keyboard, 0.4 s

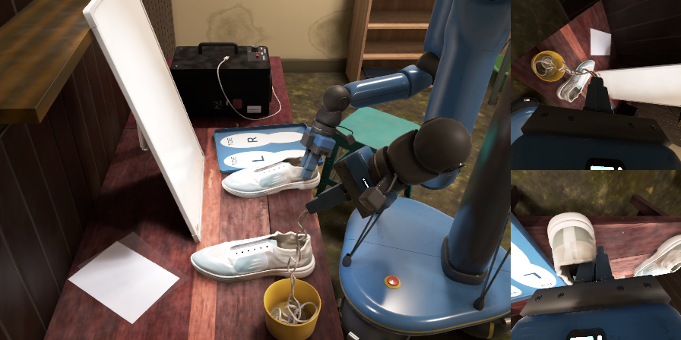R 148 768 1018, -34 89 -30, 34 -19 -92, 9. L 106 494 566, -70 68 21, -49 -67 55, 0. Base. Camera 825, 1 60 80, 100 -1 0

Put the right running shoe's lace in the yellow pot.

R> x9 L> a8 f41 w8 k4 q5 l14
